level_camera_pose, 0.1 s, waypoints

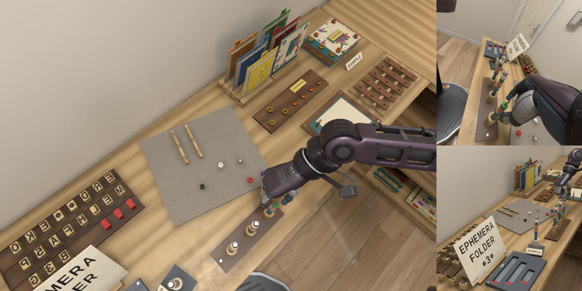R 143 604 151, 4 98 -20, -98 0 -21, 16, tips 13 19 105, 13 60 106, 6 36 62, -8 34 55, -18 33 49. Camera 737, 3 90 43, 100 -3 0
R536651288504598480402500479016t500500500i500500500m500500500r500500500l500500500

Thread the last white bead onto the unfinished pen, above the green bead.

R535650290504598480402500479016i500501500
